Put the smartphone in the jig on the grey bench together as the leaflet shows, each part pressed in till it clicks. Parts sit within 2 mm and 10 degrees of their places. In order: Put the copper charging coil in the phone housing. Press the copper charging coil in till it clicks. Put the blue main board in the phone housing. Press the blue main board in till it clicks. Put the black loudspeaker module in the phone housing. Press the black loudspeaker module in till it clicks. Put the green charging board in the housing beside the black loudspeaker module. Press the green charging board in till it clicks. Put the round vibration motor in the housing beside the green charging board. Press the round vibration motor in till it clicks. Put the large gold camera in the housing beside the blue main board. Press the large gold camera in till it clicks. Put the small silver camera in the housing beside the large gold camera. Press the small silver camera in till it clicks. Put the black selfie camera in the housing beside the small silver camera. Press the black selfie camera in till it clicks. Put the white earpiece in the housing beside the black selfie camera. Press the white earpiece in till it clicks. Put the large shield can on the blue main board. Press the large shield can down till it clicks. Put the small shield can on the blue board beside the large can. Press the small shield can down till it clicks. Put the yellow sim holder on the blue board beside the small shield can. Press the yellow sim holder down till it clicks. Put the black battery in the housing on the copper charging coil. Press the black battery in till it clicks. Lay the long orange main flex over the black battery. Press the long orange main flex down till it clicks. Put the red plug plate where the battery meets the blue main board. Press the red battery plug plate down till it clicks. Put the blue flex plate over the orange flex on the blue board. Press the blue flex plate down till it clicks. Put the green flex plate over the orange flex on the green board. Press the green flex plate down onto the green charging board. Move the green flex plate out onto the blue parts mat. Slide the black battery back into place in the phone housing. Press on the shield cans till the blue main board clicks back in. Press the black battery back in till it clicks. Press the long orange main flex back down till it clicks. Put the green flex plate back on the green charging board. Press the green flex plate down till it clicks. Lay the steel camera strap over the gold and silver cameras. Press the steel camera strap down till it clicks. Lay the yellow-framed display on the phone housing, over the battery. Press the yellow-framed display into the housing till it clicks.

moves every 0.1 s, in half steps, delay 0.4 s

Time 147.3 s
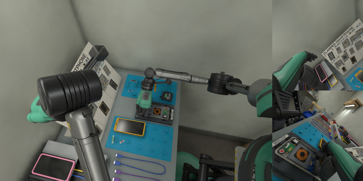C557 R514691335497599489478489403003t518534604i518561607m506543574r490540566l479539559e598645349 L458595288501600499593499464096t515512623i521394624m504394625r487393622l472396602e505595215

R500486497t499496506
R493470498t499496506
R490460501t500498503
R493470501t501501499
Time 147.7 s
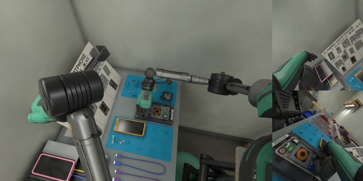C557 R514691335497599489478489403003t517535603i518562607m506544574r490540566l479539559e598645349 L458595288500600499593499464096t515512623i521394624m504394625r487393622l472396602e505595215

Rt501502497i500500499
hold
hold
R501500507500510500500t500497500i500503500
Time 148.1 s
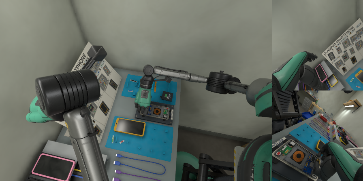C557 R512685335498599489479489403007t517531609i518561609m506543574r490540566l479539559e597644350 L457595288501600499593499464096t515512623i521394624m504394625r487393622l472396602e505595215

R503498513500524500500t500497500e528498510
R504498523500540500500
R504500529501552499500
R505500533503558500500
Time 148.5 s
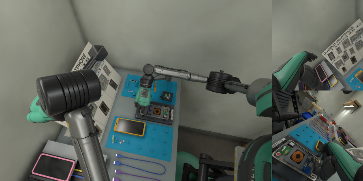C557 R512685335498599489478489403005t518533606i518562608m506543574r490540566l479539559e596644350 L457595288501600499593499464096t515512623i521394624m504394625r487393622l472396602e505595215

R505498533503560500500
R504498531501560499500
R504500531500558500500
R505500533500558500500
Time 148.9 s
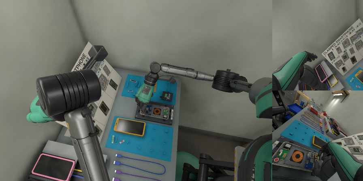C557 R513685341495599490449489415009t518530607i518564608m506543574r490540566l479539559e605644352 L457595288501600499593499464096t515512623i521394624m504394625r487393622l472396602e505595215

R505500533501558499500
R504500531501558499500
R505500530501558499500
R505498530500560497500
